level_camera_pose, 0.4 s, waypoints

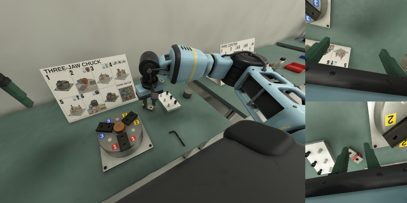R -15 372 338, -1 100 0, -89 -1 -45, 33. L -401 204 168, 0 100 -1, -90 0 -44, 110. Base. Head -26 46. Camera 508, 0 72 70, 100 0 0
R496593335499600500411499455033 L400551292500600499410500456110 B500500500 E500500

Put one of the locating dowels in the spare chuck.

R522603356501600501411501455028 E501500
